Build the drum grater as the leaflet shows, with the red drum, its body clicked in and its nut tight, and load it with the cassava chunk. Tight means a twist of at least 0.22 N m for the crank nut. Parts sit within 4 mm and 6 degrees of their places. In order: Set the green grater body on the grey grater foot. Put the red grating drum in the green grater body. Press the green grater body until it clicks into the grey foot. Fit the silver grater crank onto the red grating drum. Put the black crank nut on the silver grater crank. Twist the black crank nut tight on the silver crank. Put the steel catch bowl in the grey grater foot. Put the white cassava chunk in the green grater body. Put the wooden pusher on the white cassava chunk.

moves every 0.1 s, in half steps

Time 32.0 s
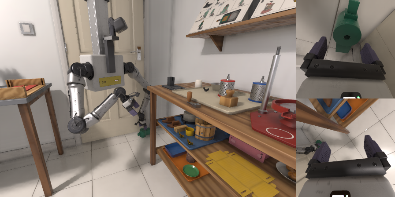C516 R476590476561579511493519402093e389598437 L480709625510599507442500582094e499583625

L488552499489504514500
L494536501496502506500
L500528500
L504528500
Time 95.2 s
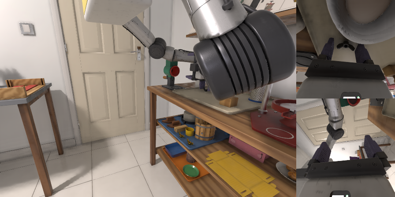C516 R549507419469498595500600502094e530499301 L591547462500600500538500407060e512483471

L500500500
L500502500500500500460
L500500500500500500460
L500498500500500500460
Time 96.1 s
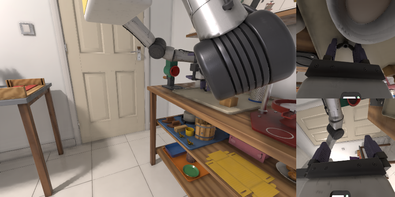C516 R549507419469498595500600502094e530499301 L591547462500600500538500407046e512483471

L500492500
L500476500
L500466500
L500466500
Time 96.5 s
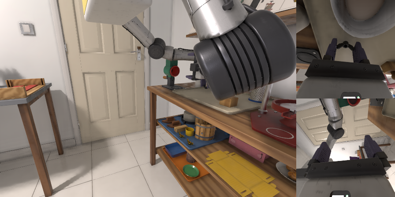C516 R549507419469498595500600502094e530499301 L591543462500600500538500407046e512483472

L500476500
hold
hold
hold
hold
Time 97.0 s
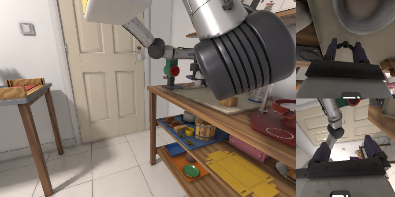C516 R549507419469498595500600502094e530499301 L591540462500600500538500407046e511483473

R515504508496496500500e526492507 L479498493495492503500
R531510518489494501500 L453496483488484504500
R546520529487490500500 L428496473483474506500e436546523
R551528535485486501500 L410494467478466509500
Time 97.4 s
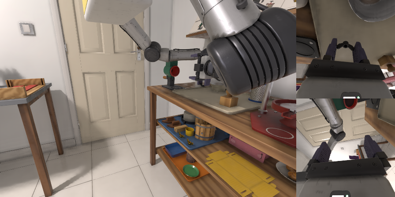C516 R555509422465504594499600496094e538497305 L583539458498600492548494412046e503489476

R542524530489488501500 L394494462471462510500
R527518518494492501500 L384492460465458511500
R510512506498496501500 L376490457462456513500
L375490460460456513500
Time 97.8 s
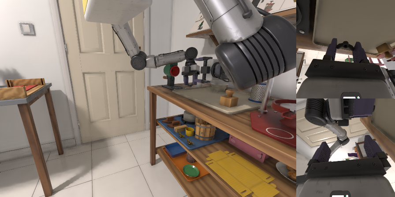C516 R562513427458508591499600491094e545497313 L558537450497595468573480434046e479503477

L377488465456454515500
L381484472450454516500
L388482482446454518500
L396482494445456521500
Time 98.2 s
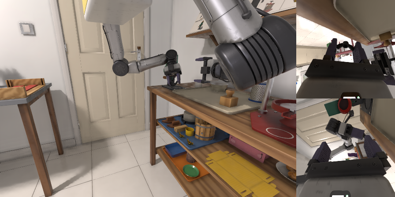C516 R562513427458508591499600491094e545497313 L533533444504577437592473472046e451511469

L411480506444460522500e391502483
L428480518444462522500e407492502
L452480529451468522500e437492500
L471484532457474522500
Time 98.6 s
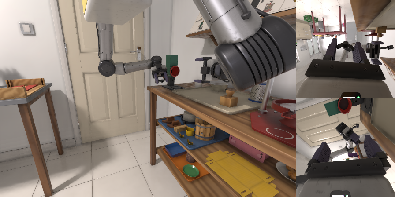C516 R561513427458508591499600491094e545497313 L517529447515549414598484508046e431510467

L486488525468482516500
L493492517480488510500
L498496510491494504500
hold
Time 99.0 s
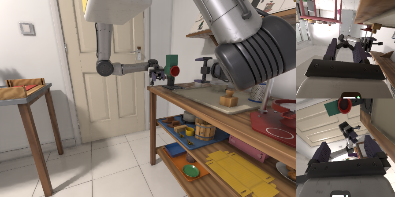C516 R562513427459508591499600491094e545497313 L515527451520536409598495520046e429510466

R500500500
hold
hold
B500506498
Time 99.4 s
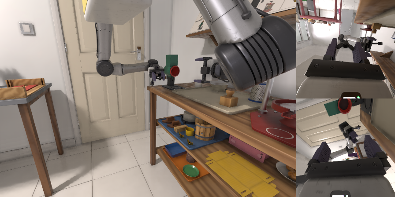C516 R561513427459508591499600491094e545497313 L515527451520535409598495520046e429510466

B501517494
B503530489
L496500511500500500500 B504541485
B503551482
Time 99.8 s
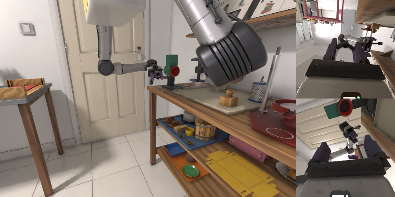C516 R558513434461508592499600491094e538497321 L512527460517535408598495517046e427510477

B503557480
B503561478
B502564476
B500564477
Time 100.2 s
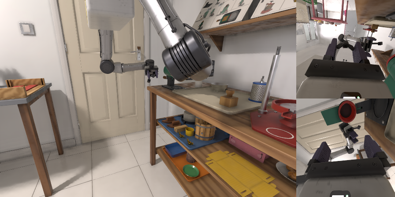C516 R549513455468508595498600491094e523497340 L505527484510535407599495509046e422510504

B499561478
B499555480
B498547482
B498538486
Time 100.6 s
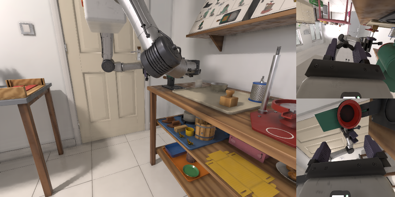C516 R541513471474508596498600491094e507497358 L499527503505535407600495503046e417510528

B498527490
B498514495
hold
hold
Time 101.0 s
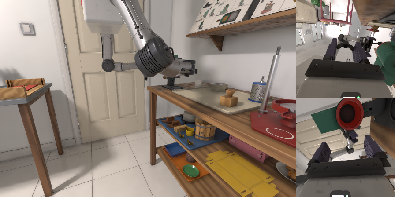C516 R539513474475508597498600491094e503497364 L497527507504535406600495502046e415510535

hold
hold
hold
hold
